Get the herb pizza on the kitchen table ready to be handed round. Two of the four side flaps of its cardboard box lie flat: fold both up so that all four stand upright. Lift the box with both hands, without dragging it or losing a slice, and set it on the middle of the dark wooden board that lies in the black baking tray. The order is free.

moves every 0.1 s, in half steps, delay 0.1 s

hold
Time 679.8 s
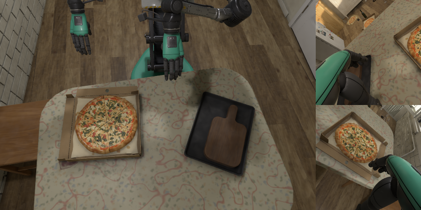C565 R421694425500600500506500400096t515488623i521606624m504606625r487607622l472604602e414581502 L511673375501600500494500600096t515512623i521394624m504394625r487393622l472396602e583655431

R500498500 L500498500
Re508500502 Le499504498
R500500500 L500500500
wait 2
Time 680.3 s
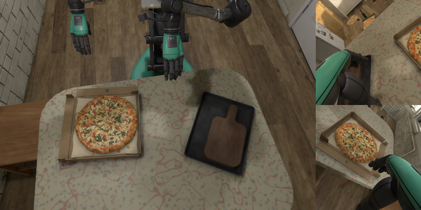C565 R421694425500600500506500400096t515488623i521606624m504606625r487607622l472604602e415581502 L511673375501600500494500600096t515512623i521394624m504394625r487393622l472396602e583656430

hold
hold
Lt504498501i500498499
Lt530479502i501490496m500493499r500498499
Lt555449491i503474485m500482496r499488496l498496498
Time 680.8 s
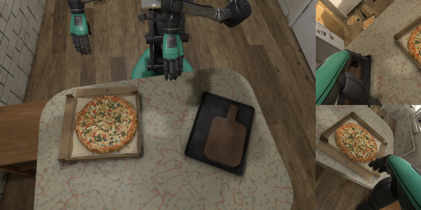C565 R421694425500600500506500400096t515488623i521606624m504606625r487607622l472604602e415581502 L511673375501600500494500600096t516512623i521394624m504394625r487393622l472396602e583656430

Lt554422471i505467477m500469489r497480491l494491493
Lt520412454i505473478m500463480r496468480l490485487
Lt489433461i503483483m500476485r496476483l491485485
Li501492492m501489491r498486488
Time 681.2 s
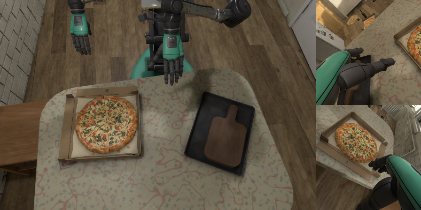C565 R421694425500600500506500400096t515488623i521606624m504606625r487607622l472604602e415581502 L511673375501600500494500600057t581435597i525365606m504361614r485371612l467389598e583656430

Lt487488495i501497497m501496496r499499499l497497496
Lt493500504i501507507m500518513r500508507l498498498
Lt491509512i502518516m500570520r502547521l501519512
Lt484515515i502522517m501604486r506591501l510560510
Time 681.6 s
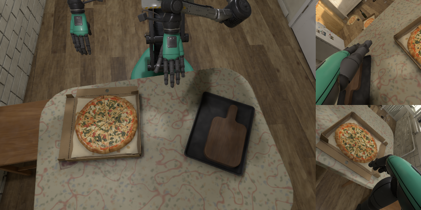C565 R421694425500600500506500400096t515488623i521606624m504606625r487607622l472604602e415581502 L511673375501600500494500600029t561400578i527359601m505353608r483360603l461382591e583656430

Lt475519514i501521513m501583447r507592455l516580479
Lt478510507i501510506m501539445r505553439l513557453
Li501504502r502513460l509520456
Lt492506497i500506502m500501492
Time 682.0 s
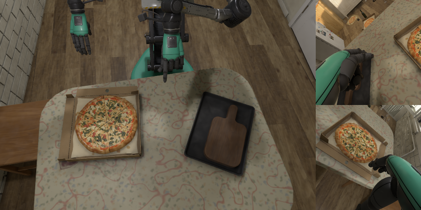C565 R421694425500600500506500400096t515488623i521606624m504606625r487607622l472604602e415581502 L511673375501600500494500600000t535413599i529384619m505460571r490464567l477464566e583656430

Lt501508497i499505502m500499494r500499495l501499494
Rt504502501i500502499 Lt500504499i499504501
Rt531521502i501510496m500507499r500502499 Lt500503500
Rt555551491i503526485m500518496r499512496l498504498
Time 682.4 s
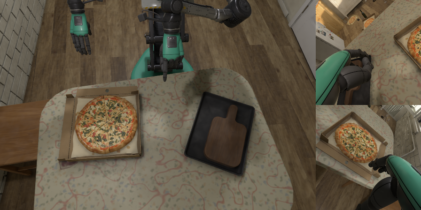C565 R421694425500600500506500400096t518489624i521606624m504607625r487607622l472604602e415581502 L511673375501600500494500600000t533421594i529390621m505460564r490462559l478463555e583656430

Rt554578471i505533477m500531489r497520491l494509493
Rt519588454i505527478m500537480r496532480l490515487
Rt489567461i503517483m501524485r496524482l491515485
Rt479536478i501508491m501511491
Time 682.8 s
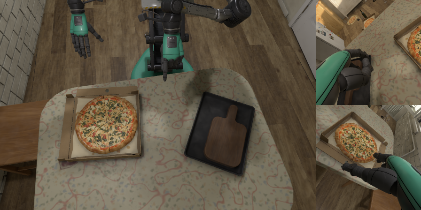C565 R421694425500600500506500400048t577579589i526637604m504645610r484635607l465614595e415581502 L511673375501600500494500600000t533422595i528390621m505460564r490462559l478463555e583656430

Rt488511494i500503497m500504496r499501499l497503496
Rt493500504i501494506m500483512r500491508l498502498
Rt492491512i502485513m500426518r503451522l501481512
Rt485485515i502475518m501394483r506408499l510440510
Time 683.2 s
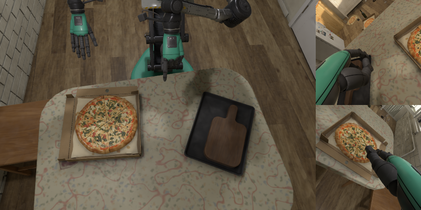C565 R421694425500600500506500400025t558599579i527638604m504639614r483635607l461618591e415581502 L511673375501600500494500600000t533422595i528390621m505460564r490462559l478463555e583656430

Rt478483513i502482512m501417446r507410453l516420479
Rt481488507i501489506m501464447r505449438l513443453
Rt488492503i500491504l508479458
Rt497497500m500500493l503499482
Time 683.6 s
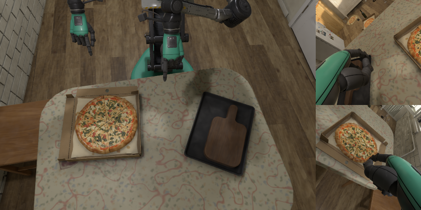C565 R421694425500600500506500400000t536583594i529617619m505540574r490536572l475537575e415581502 L511673375501600500494500600000t533422595i528390621m505460564r490462559l478463555e583656430

Rt500497500m500501494r500501497l501501495
R487498487498494501500t501498501l500501496 L485502510500504500500e499494496
R462496460495484503500t500498500l501500498 L456510528499514498500e495474492
R440494437492474505500l500500498 L430518543499522498500e483468489
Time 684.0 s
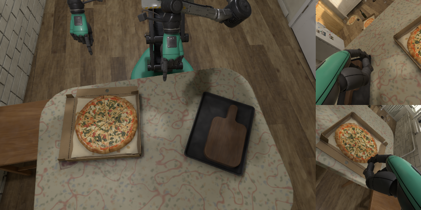C565 R420694424499600499508499400000t533579595i529610622m506540564r490538559l478537556e415582502 L510673376501600500495500600000t533422595i528390621m505460564r490462559l478463555e583655430

R427492428491470508500 L419518548499526498500e468478492
R428496430489470509500 L418522551501526497500
R431494430488470508500 L421518551499526498500
R431494430488470508500 L423520550499524498500
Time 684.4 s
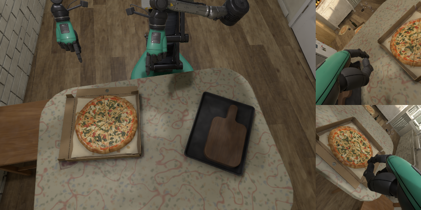C565 R405693408495600492530494405000t533578594i529610622m506540564r490538559l478537554e405591495 L493677386503600499514501599000t533422595i528390621m505460564r490462559l478463555e575652428

R431494430489470509500 L421520551499524498500
R430494429489472509500 L421522551501526497500e452490500
R430494429490472507500 L421522551501526497500e456464498
R432492428490470507500 L422520548499524498500e453444497
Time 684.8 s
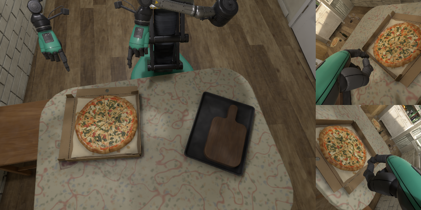C565 R393691395492598485548490413000t533578594i529610622m506540564r490538559l478537554e400599488 L478681396504600498529501596000t533422595i528390621m505460564r490462559l478463555e567652429

R432494428488470508500 L423520550499524498500e451450501
R434494435489474509500 L428518547499524498500e449474507
R445494448491478508500 L440514539499520498500e456494509
R452494455492482505500 L451512532500516500500
